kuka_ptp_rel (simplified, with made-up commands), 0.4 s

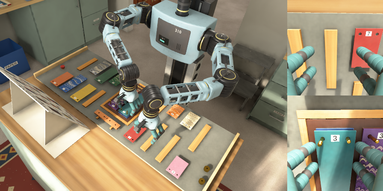R joints 100 3 -109 71 106 -76 155, 494 38 39, 0 0 -100, 1 -100 0, 58, tips 19 -37 131, 19 37 131, -19 37 131, -19 -37 131. L joints 91 35 -88 70 -90 93 -54, 578 218 83, 0 0 -100, 1 -100 0, 63, tips 19 40 131, 19 -39 131, -19 -39 131, -19 39 131. Torso joints 657. Base. Camera 1044 506 862, -57 -40 -71, -63 78 6

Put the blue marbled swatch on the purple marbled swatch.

R: PTP_REL {A1 4.89, A2 4.40, A3 0.76, A4 3.01, A5 3.20, A6 -2.75, A7 -2.00}
R: GRIP(63.6)
R: SET_thumb({thumb_x 0.0, thumb_y -2.4, thumb_z 0.0})
R: SET_index({index_x 0.0, index_y 2.4, index_z 0.1})
R: SET_middle({middle_x 0.0, middle_y 2.4, middle_z 0.1})
R: SET_ring({ring_x 0.0, ring_y -2.3, ring_z 0.1})
L: PTP_REL {A1 0.07, A2 -0.07, A3 0.01, A4 -0.02, A5 0.01, A6 0.08, A7 0.05}
L: GRIP(63.3)
